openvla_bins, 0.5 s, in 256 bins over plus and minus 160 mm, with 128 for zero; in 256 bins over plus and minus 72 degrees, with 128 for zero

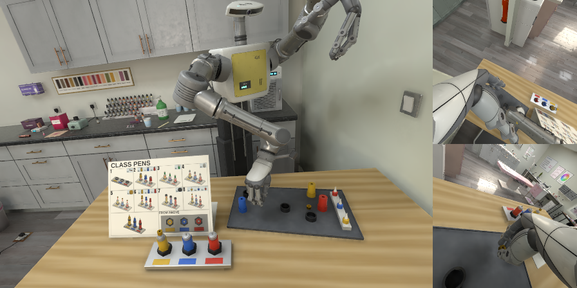R 161 205 784, 13 91 41, -72 37 -59, 7, tips 17 39 134, 26 62 136, 7 63 135, -11 46 61. L 250 -265 542, -58 69 44, -59 -72 36, 104, tips 9 10 133, 25 -112 135, 6 -113 135, -11 -113 131. Base. Camera 593, -12 -91 -40

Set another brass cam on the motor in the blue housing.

53 135 70 128 128 128 0 127 127 128 128 129 128 128 128 128 128 128 129 128 128 128 128 128 128 255 128 128 128 128 128 128 128 128 128 128 128 128 128 128 128
